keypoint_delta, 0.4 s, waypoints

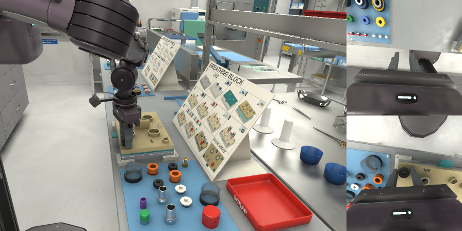R -125 402 695, 0 100 0, -49 0 87, 35. L -271 300 1197, 0 100 0, 28 0 -96, 27. Base. Camera 1321, 2 40 92, 100 -6 0

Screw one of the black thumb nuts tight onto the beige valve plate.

R501500500526500540471500461 L500500500 B500500500
